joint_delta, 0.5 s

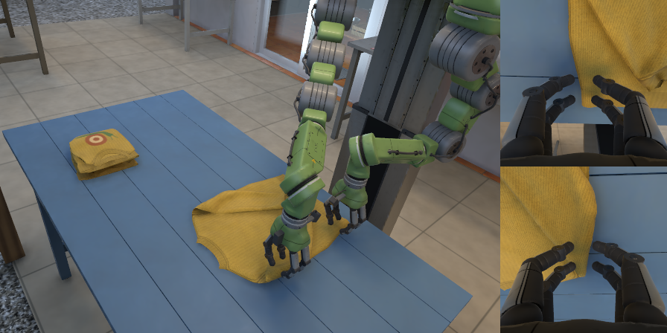R joints -38 47 9 30 147 104 95, 545 162 43, 0 0 -100, 0 100 0, 27, tips 18 -21 146, 18 21 147, -18 21 147, -18 -21 147. L joints -13 -51 55 99 133 129 -123, 298 148 37, 0 0 -100, 0 -100 0, 26, tips 19 21 147, 18 -21 146, -18 -21 146, -18 21 147. Torso joints 741. Base. Camera 1064 535 775, -57 -58 -58, -76 64 10

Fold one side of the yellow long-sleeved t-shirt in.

R498543441468530434532501t500500500i500500500m500500500r500500500 L501510471498522466521501t500500500i500500501m500501500r500500499 B500500500
